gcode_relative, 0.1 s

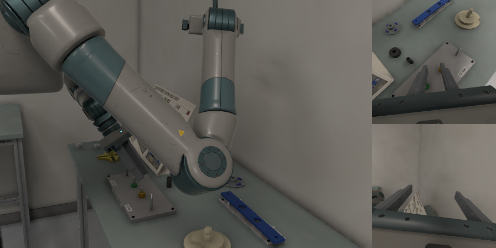R 557 -12 551, 39 92 -7, 92 -39 -3, 128. L 366 36 85, 47 -38 -80, -62 -78 1, 38. Base. Camera 26 -990 592, 41 86 -30, 91 -42 4

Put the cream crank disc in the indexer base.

T2 G91 G1 X5.4 Y23.4 Z4.4 A0.2 B1.0 C3.0 S37.5
